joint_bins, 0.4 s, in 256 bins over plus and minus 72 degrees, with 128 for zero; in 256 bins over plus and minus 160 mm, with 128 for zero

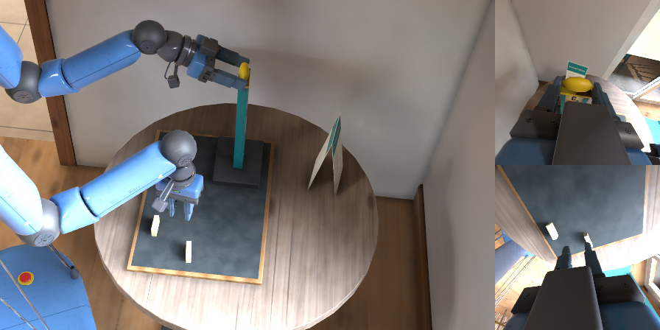R joints -5 9 104 0 -112 -50, 477 -181 140, 0 0 -100, 82 -58 0, 28. L joints -17 18 104 9 -54 -8, 683 1 345, 84 -39 -38, -42 -91 0, 59. Torso joints 703. Base. Camera 191 -1161 1577, 26 57 -78, 93 -35 5

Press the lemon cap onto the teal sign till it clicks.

128 128 128 128 128 128 76 128 127 126 128 132 127 133 128 128 128 128
